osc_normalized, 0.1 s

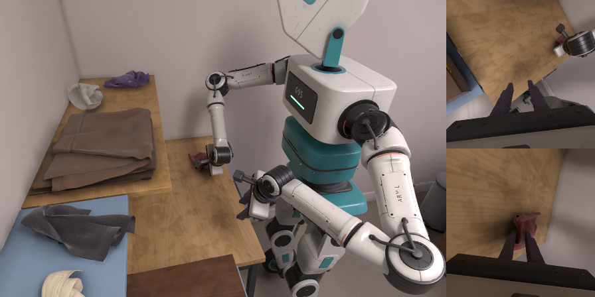R 391 -290 791, 12 -74 -67, 3 -67 74, 24. L 339 131 912, 16 -50 -85, -34 -84 43, 40. Base. Camera 546 756 1575, -18 -81 -55, -98 20 3

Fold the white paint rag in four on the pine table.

[-0.013, 0.076, 0.056, 0.000, 0.000, 0.000, 0.63, 0.000, 0.000, 0.000, 0.000, 0.000, 0.000, 0.37, 0.000, 0.000, 0.000]
